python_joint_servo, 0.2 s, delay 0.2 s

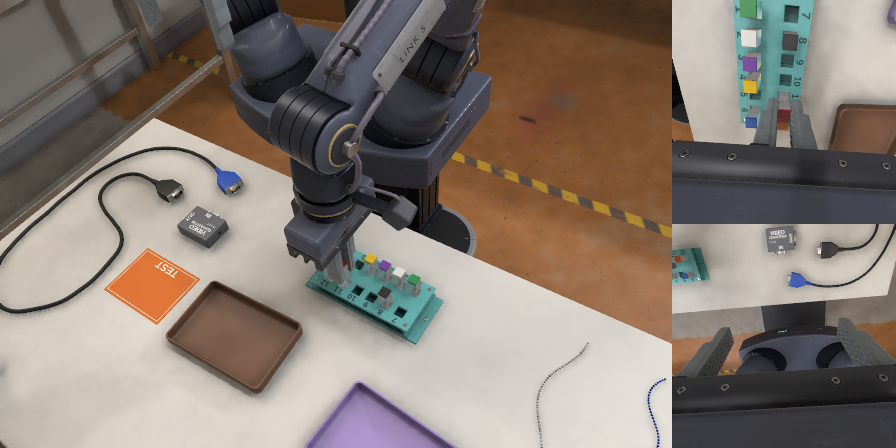R joints -56 30 -11 62 -9 103 44, 375 40 291, 0 0 -100, 0 -100 0, 110. L joints 7 19 5 98 -24 64 -82, 447 284 59, 0 0 -100, 100 0 0, 12. Torso joints 421. Camera 754 567 628, -48 -44 -76, -57 82 -11
right.servo_j([-0.970, 0.519, -0.198, 1.084, -0.151, 1.796, 0.769])
right.gripper.move(0.110)
left.servo_j([0.128, 0.328, 0.092, 1.715, -0.426, 1.124, -1.425])
left.gripper.move(0.012)
torso.move(0.421)

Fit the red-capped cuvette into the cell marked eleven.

left.servo_j([0.134, 0.345, 0.087, 1.727, -0.431, 1.096, -1.423])
left.gripper.move(0.000)
